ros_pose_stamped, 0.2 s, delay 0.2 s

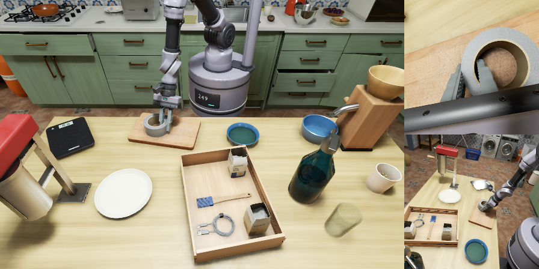R 463 -60 48, 44 8 -89, 18 -98 0, 22. Camera 1047 408 718, -64 -31 -70, -44 90 0
pose: {position: {x: 0.4629, y: -0.0599, z: 0.0477}, orientation: {x: -0.969, y: -0.088, z: -0.229, w: 0.018}}
gripper: {position: 0.0219}

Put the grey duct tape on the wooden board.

pose: {position: {x: 0.4637, y: -0.0595, z: 0.0465}, orientation: {x: -0.968, y: -0.087, z: -0.232, w: 0.021}}
gripper: {position: 0.0419}
